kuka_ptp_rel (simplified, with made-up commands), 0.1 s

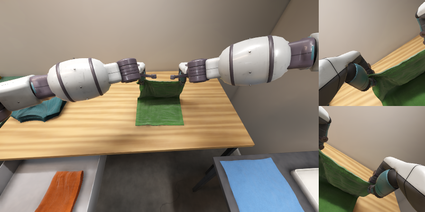R joints 117 41 -121 110 29 -56 98, 775 -131 1014, 26 0 -96, 96 1 26, 0, tips 21 46 154, 31 64 155, 7 60 153. L joints 89 43 -85 109 25 -71 78, 775 101 1015, 26 0 -97, -97 -2 -26, 0, tips 23 -49 153, 32 -64 155, 11 -63 156. Torso joints 525. Base. Head 0 49. Camera 159 0 1497, 66 0 -75, 0 -100 0

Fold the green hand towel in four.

R: PTP_REL {A1 -1.34, A2 0.53, A3 -0.08, A4 1.40, A5 -3.32, A6 -1.36, A7 1.87}
R: GRIP(0.3)
L: PTP_REL {A1 -1.13, A2 0.43, A3 -0.55, A4 1.40, A5 -2.80, A6 -0.33, A7 1.52}
SET_torso({t1 0.9})
